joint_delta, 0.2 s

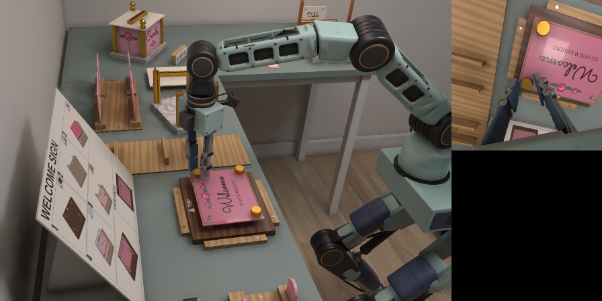R joints -9 45 -21 61 14 77 -39, 648 -17 71, 0 -1 -100, -50 86 -1, 32. Torso joints 187. Base. Camera 823 893 761, -21 -80 -57, -97 21 6

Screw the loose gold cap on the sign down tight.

R527495557499458497229500 B500500500
